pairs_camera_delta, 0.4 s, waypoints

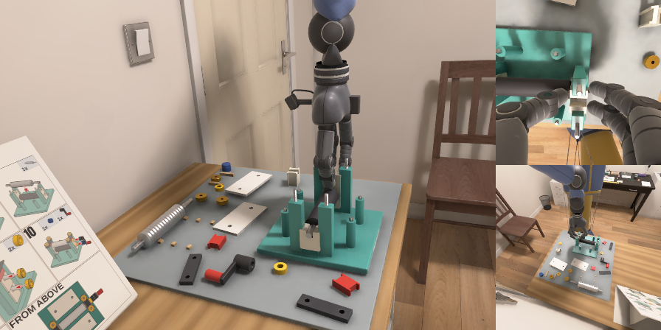R 163 16 778, 9 92 37, 43 -37 82, 28, tips 0 -26 177, 15 24 179, -15 24 178. Camera 429, -8 -92 -38

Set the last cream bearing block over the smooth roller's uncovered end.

position x=-2 y=-18 z=-8 grip=+10 thumb thumb_x=+0 thumb_y=-4 thumb_z=+0 index index_x=+0 index_y=+5 index_z=+0 middle middle_x=+0 middle_y=+5 middle_z=+0
